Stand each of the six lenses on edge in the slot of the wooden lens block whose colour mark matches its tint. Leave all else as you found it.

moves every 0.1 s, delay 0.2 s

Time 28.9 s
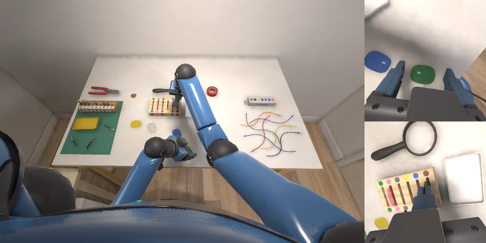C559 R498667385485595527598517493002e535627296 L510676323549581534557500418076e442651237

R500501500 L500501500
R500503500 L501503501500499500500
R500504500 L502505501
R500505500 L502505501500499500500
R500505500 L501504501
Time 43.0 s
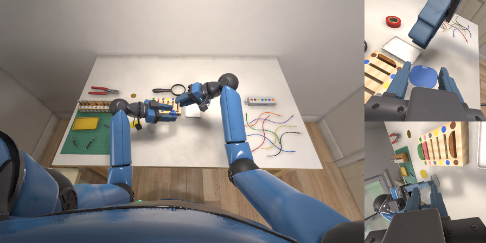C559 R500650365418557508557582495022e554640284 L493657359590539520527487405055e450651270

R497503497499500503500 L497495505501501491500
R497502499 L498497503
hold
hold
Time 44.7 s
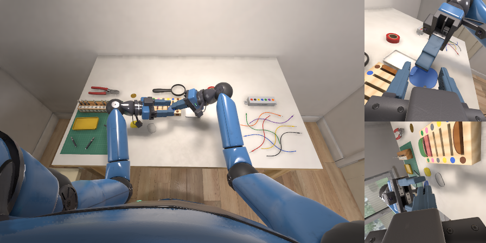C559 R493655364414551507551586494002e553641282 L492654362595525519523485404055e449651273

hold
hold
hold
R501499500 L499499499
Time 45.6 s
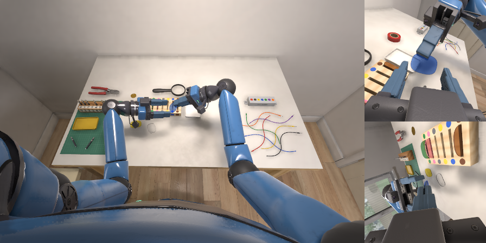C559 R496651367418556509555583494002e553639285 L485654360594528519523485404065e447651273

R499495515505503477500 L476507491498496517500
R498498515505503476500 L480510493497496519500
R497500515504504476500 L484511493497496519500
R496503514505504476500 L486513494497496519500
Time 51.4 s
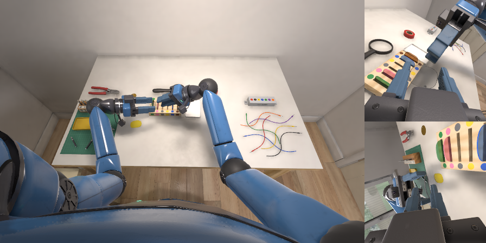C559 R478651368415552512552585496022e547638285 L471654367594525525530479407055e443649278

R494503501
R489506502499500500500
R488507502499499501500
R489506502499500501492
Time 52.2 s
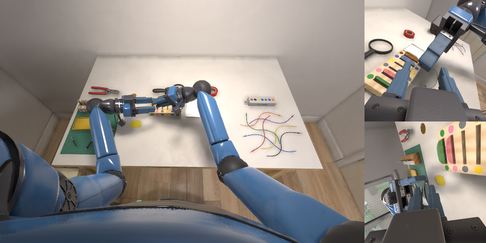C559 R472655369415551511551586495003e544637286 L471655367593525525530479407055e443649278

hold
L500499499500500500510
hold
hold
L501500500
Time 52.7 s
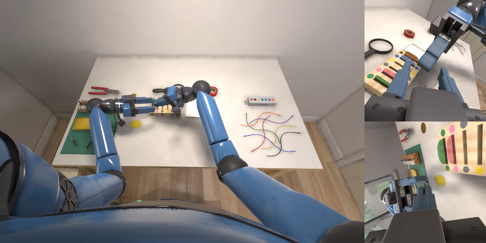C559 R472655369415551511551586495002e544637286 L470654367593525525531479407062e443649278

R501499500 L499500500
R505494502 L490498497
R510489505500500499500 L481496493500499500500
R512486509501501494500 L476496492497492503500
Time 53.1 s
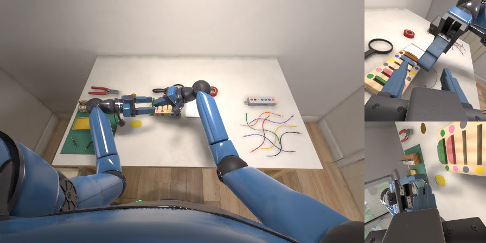C559 R473654369415551511551586495002e544637287 L469654366594525525530479407065e443649278

R512485512503502489500 L475499492494485507511
R509488512504502485500 L479502494492481509500
R505493510504503483500 L485504495491479510500
R503496509504503483500 L488506497491478511500
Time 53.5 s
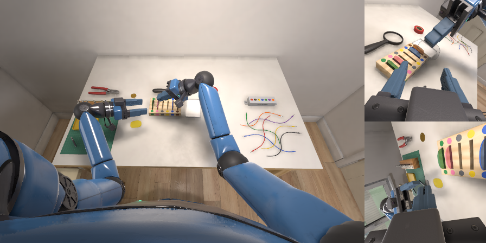C559 R477649374424563515563578497002e543633291 L459654363585536540550475417065e444651270

R503498509504503482500 L489506498492478510500
R502499508504503482500 L490507498492479510500
R501500508505503482500 L490508497491479510500
R501502508505503482500 L490508497491478510500
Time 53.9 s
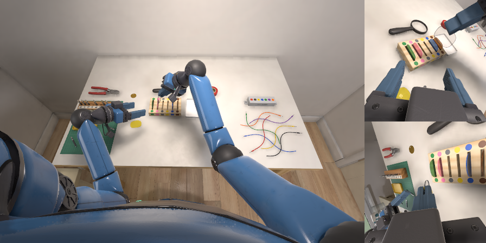C559 R479648378443579522581558498002e537629294 L454657362561554558577476441076e449653260

R501503508504504483500 L491509497492478510500
R501506508504504483500 L491510496492478510500
R500510508504503483500 L491512496491478510500
R498518509504502485500 L491514497491478511500
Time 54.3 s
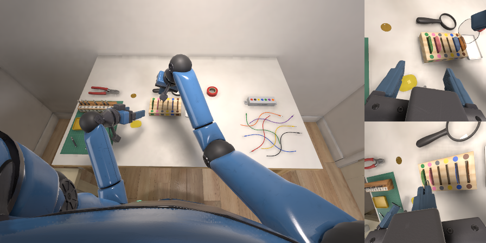C559 R479649381467590530594535496002e530625296 L449661361530569566595483474076e452653252

R497526509504502488500 L491517497491479510500
R498529506502501493500 L493522498493483508500
R498527503 L494525500495487507500
R499521501 L497523501497493504500
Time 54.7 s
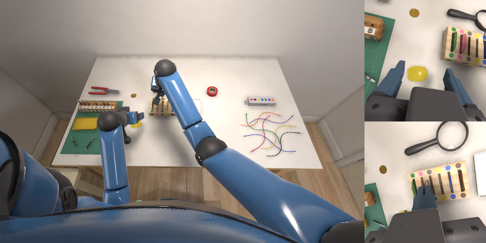C559 R478660385485593535598518495002e525622296 L446669360500579561600496505076e452653250

R500514500 L499518502
R500507500 L499510501
hold
hold
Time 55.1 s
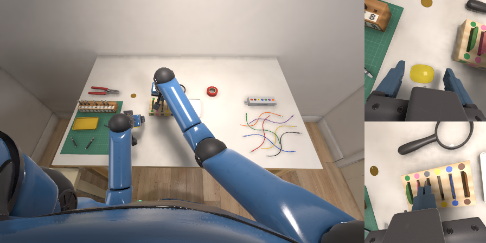C559 R478666385485593535598518495002e525623296 L445677360493581558599500511076e452653250

hold
R500501500 L500501500500499500500
R500502499 L500503502500498500500
R500504499501501500500 L499504502500498500500
R500505500 L499504502
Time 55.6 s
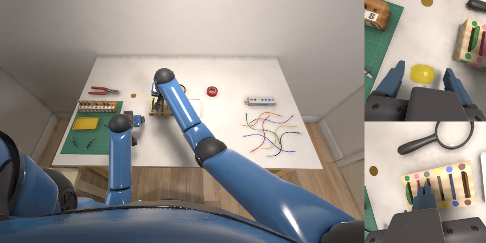C559 R478667385485593535598518495002e526623296 L445677360493581558599500512076e452653250

R500505500 L499504501500499500500
R500505500 L500504501500499500500
R500506500 L500505501500499500500
R500506500 L500505500
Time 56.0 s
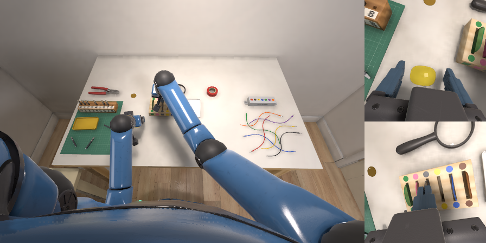C559 R478669385485592535598518494002e526624295 L444679361492581558599500514076e452653250

R500505500 L500504500
R500505499 L500504500
R500505499 L500505500
R500505500 L500505499
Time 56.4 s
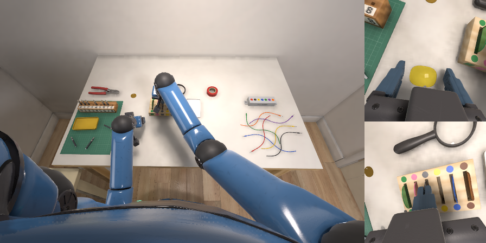C559 R478672385485592535598518494002e526624295 L444681361491581558599500515076e452653250

R500504500 L500503500
L500501500
hold
hold
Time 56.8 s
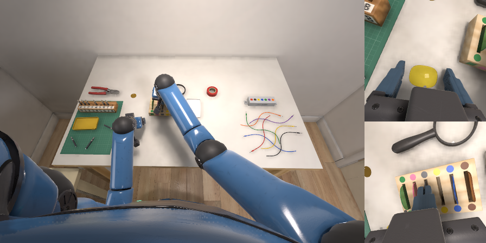C559 R478673386485592536598518494002e526624295 L444683362491581558599500515076e452653250

R500500501500500500500
hold
hold
hold
R500500500500500500511 L500501500500500500477
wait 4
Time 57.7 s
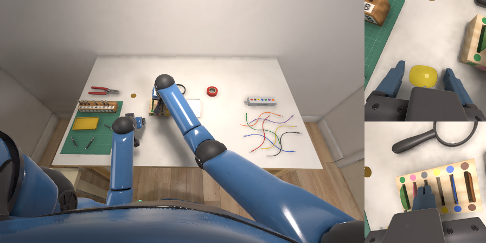C559 R478673386485592536598518494007e526624295 L444683361491581558599500515076e452653249

hold
hold
R501494499 L500494499
R502484497499500500500 L501484498500500500497
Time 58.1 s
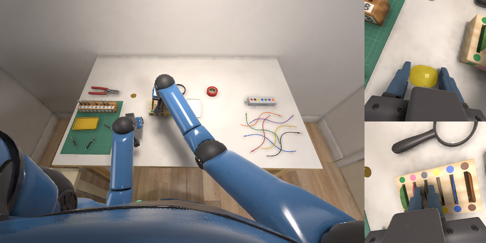C559 R478673386485592536598518494013e526624295 L444683361491581558599500515055e452653249

R503472492498499501500 L505474495502504498500
R504462485498498503500 L509468491505510495500
R502465477495495508500 L512471488507515493500
R498473472491491514509 L513477487509518492500
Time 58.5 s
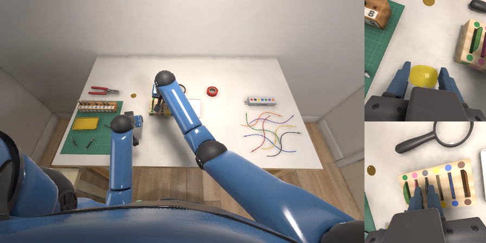C559 R479664383483593534598519495013e527626293 L446675359496580560599497510055e453653247

R496482472488489517500 L513482488510519491500
R495488474487489518500 L512485490510519491500
R494492475488488519500 L512487490509520492500
R494494475488488519500 L512488489509520492500
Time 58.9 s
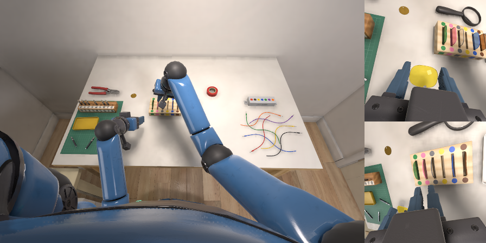C559 R478653372461590519592539504013e533629293 L451665354523570568597486482055e455652241

R494495475487489519500 L512489488510519491500
R493497476487489519500 L512489488510519491500
R493498476488488519500 L512489488510520491500
R492499476488488519500 L511490488509520491500
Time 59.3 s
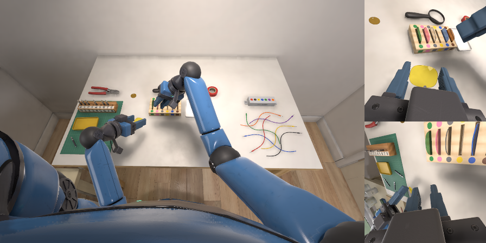C559 R475651361436577495576564509022e539631293 L456660349551555566585479453055e458652241

R492500478489490517500 L509492489508518492500
R491501480491492514500 L507493490508515493500
R490503484493494510500 L506495492506511494500
R490504488495496507500 L504497494504508496500
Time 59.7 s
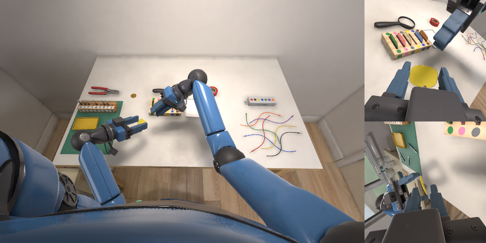C559 R472651351421555472556583507022e541632292 L461656344574539555566478428055e457652245

R493502493 L502498497
R497501497499499501500 L501499499500502500500
R500500500 L501500500500501500500
L500500500
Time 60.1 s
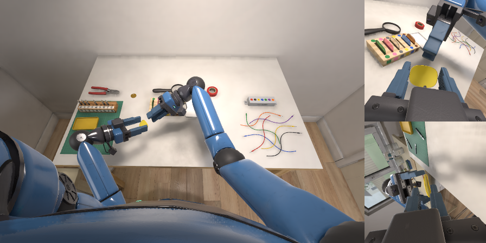C559 R469652347419546465548588504022e541632292 L462654342581532549557479421055e456653247

R500500500
R496502498
R491505496
R489506495
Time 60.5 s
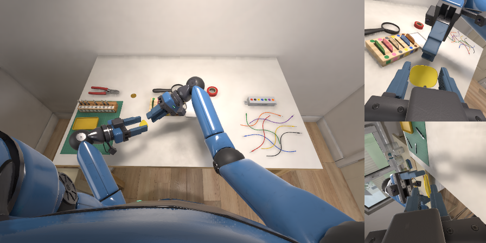C559 R468652347419546464548588504022e540632292 L462654342581532549557479420055e456653247

R489506495500501500492
R492505496
R495503497500500500478
R497501499
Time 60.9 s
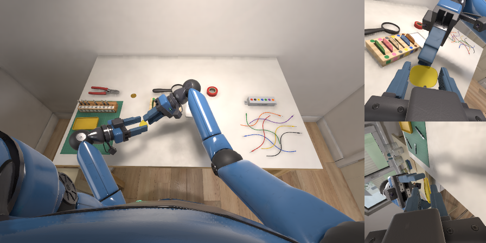C559 R464655344419546465548588504022e539633290 L462654342581532549557479420055e456653247

hold
hold
L501499500500500500510
hold
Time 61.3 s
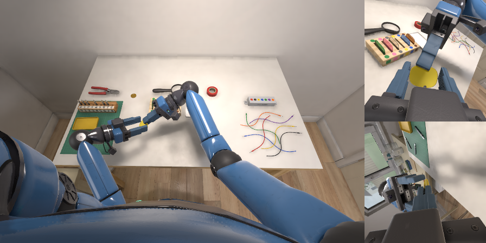C559 R463655344419546464548588504002e539633290 L462655342581533549557478421055e456653247

hold
hold
hold
hold
hold
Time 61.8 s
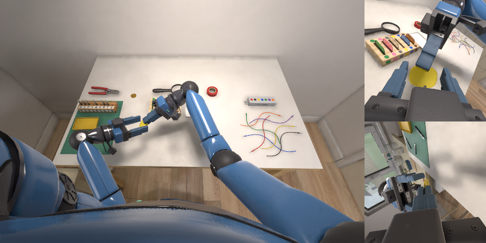C559 R463656344419546465548588504002e538633290 L462654342581533549557478421065e456653247

R505495505 L496499497
R510490512 L490497494
R515487521502503496500 L481495493499498500500
R518487528506506489500 L473494493498496501500
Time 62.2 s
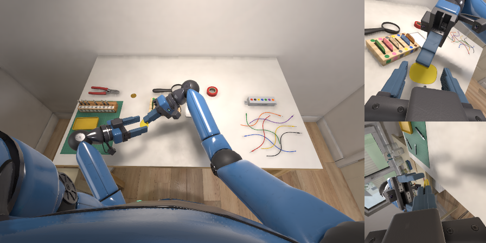C559 R465653347418546465548588504002e539631292 L460654341581532549557478421065e456653247

R517489531509508484500 L471495495496492503500
R514493528510510481500 L472497499494489504500
R513496525511511480500 L474499501494487505500
R512499523512511480500 L477499502494486505500
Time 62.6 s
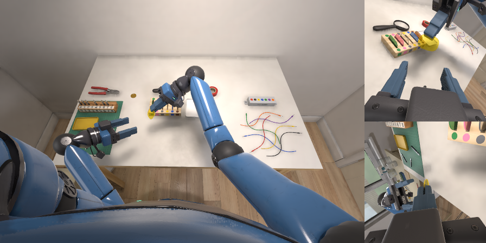C559 R472649359427566480566575507002e539628297 L448652339574538556566476429065e456653249

R512500523511510480500 L480500503493485505500
R511500523511510480500 L482502504493486505500
R511502523511511480500 L482502504493486505500
R511505523512511480500 L482502504493486505500
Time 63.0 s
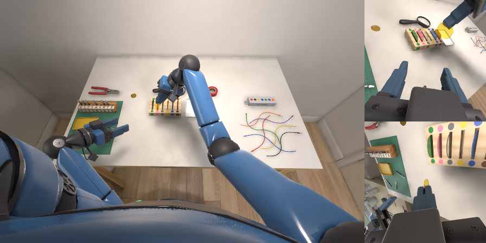C559 R477649370449586503586551505002e534625298 L439652340557549565581476447065e457653248

R512510524512510480500 L483502504494486505500
R513517525511510481500 L484502504493486505500
R510526522508508486500 L485502504494487504500
R506533516 L487502504495489504500
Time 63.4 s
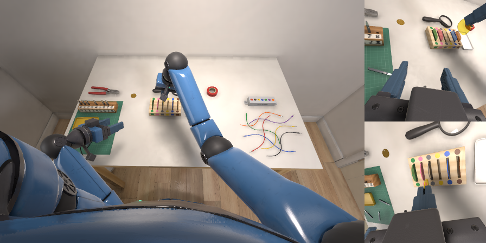C559 R483653380478595524597523497002e529623298 L432653342539560570592478468065e457653248

R503531509501501498500 L489502504496492503500
R502523503 L491501503497495502500
R500514500 L494501502499497501500
hold
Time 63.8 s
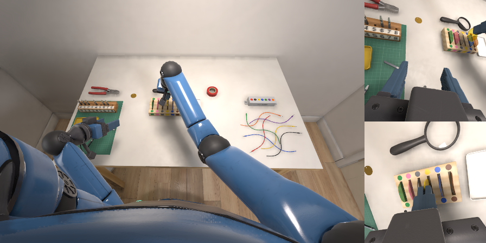C559 R484665385485595528598517494002e528622298 L426654344527566570596480482065e456653248

hold
hold
R500489496
R500479490
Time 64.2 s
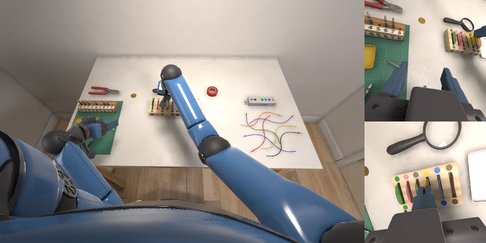C559 R484667385485595528598517494002e528622298 L426654344526566571597480483065e456653249

R500478475
R499485461 L500499499
R499501459
R500516466
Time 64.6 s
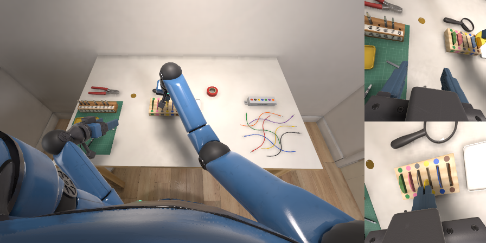C559 R484659375485595528598517494002e529628291 L426654344526566570597480483065e456653248

R500521479
R500518491
R499510498
R500504500
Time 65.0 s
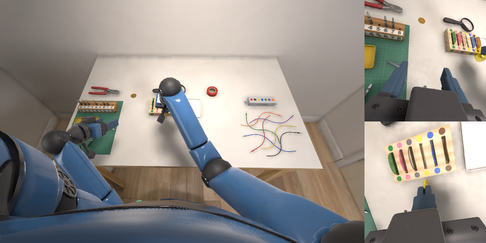C559 R484666365485595528598517494002e531635283 L426654344526566571597480483065e456653249

hold
hold
R500496506
R500493515
